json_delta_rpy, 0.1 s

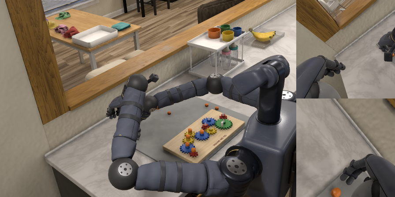R 699 -25 49, 0 0 -100, 97 24 0, 35, tips 15 22 125, 23 71 125, 6 72 125, -10 40 66, -21 39 60. L 540 159 320, 0 0 -100, -99 13 0, 96, tips 15 12 123, 21 -106 124, 4 -106 125, -13 -107 122, -28 -104 102. Base. Camera -274 998 1109, 55 -66 -52, -80 -59 -10

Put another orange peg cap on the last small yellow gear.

{"right": {"position": {"x": -0.1, "y": -0.3, "z": -1.0}, "grip": 0.29, "thumb": {"thumb_x": -0.2, "thumb_y": 6.0, "thumb_z": 0.0}, "index": {"index_x": 0.0, "index_y": -3.0, "index_z": 1.0}, "middle": {"middle_x": 0.0, "middle_y": -4.1, "middle_z": 0.0}}}
